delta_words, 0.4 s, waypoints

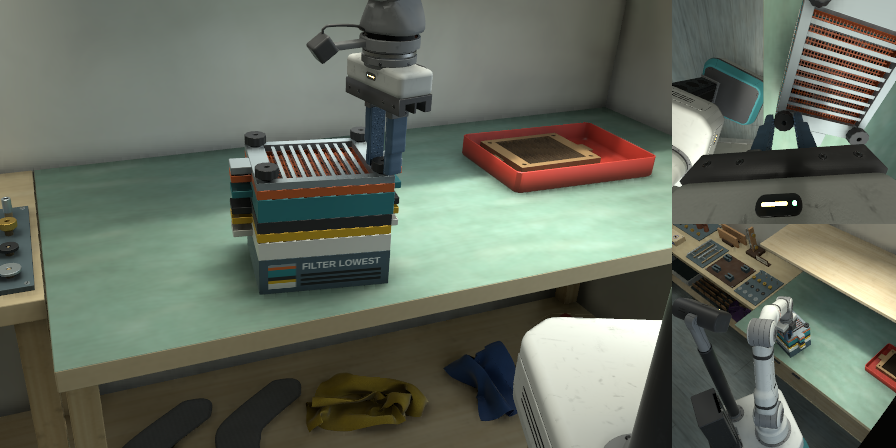R 68 329 841, 1 100 0, -52 1 85, 28. Camera 1302, 1 45 90, 100 -3 0

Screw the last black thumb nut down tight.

R left 1 cw 26 close 27
